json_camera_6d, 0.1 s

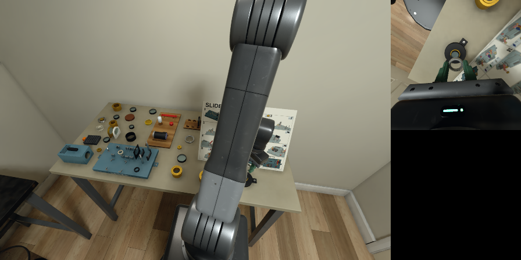R 224 155 754, -1 71 70, -53 -60 60, 35. Base. Camera 751, 0 -71 -70
{"arm": {"position": [0.224, 0.155, 0.754], "rotation": [-0.847, 0.370, -0.381, -0.531, -0.598, 0.600], "gripper": 0.035}, "base": [0.000, 0.000, 0.000]}

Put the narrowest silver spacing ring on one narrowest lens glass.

{"arm": {"position": [0.229, 0.178, 0.775], "rotation": [-0.847, 0.374, -0.378, -0.531, -0.596, 0.603], "gripper": 0.025}, "base": [0.000, 0.000, 0.000]}
